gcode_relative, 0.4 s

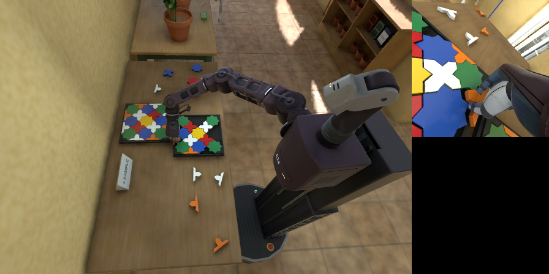R 466 -325 40, 0 0 -100, 8 100 0, 10, tips 14 23 104, 13 53 105, 5 38 53, -8 36 47, -18 35 43. Base. Camera 455 254 979, -12 -52 -85, -99 14 6

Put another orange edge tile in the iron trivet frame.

G91 G1 X-7.9 Y0.5 Z-2.6 A0.0 B0.0 C0.0 S0.0
M100 (thumb) -1.1 -5.2 1.7
M100 (index) -0.8 3.7 1.0
